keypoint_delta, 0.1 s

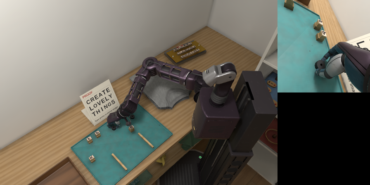R -137 1226 778, 0 100 0, -100 0 -2, 13, tips 13 20 105, 13 57 106, 5 36 62, -8 34 55, -18 33 50. Base. Camera 1246, 0 76 65, 100 -1 0

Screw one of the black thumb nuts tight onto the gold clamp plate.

R500500500486500500513500500t500501500i500498500m500500500r500500499l500500500 B500500500
